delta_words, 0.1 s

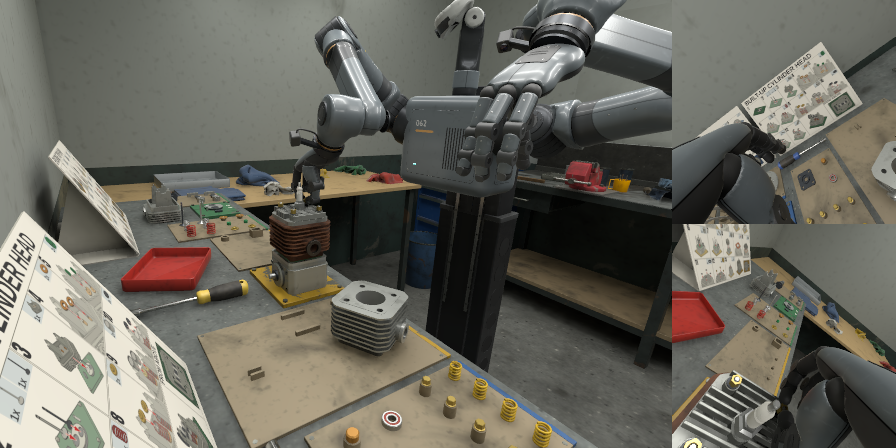R -57 202 806, 0 100 2, -47 -1 88, 0, tips 17 35 107, 25 56 109, 6 44 72, -13 41 64. L 199 53 443, 0 100 0, 77 0 64, 96, tips 17 13 122, 29 -106 123, 6 -107 125, -18 -107 121. Base. Camera 379, 1 29 96, 100 -4 0

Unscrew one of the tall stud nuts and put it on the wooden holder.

R left 1 ccw 8t501507497i499491496m500500497r500500497 L right 0t500500500i500500500m500500500r500500500 B500500500
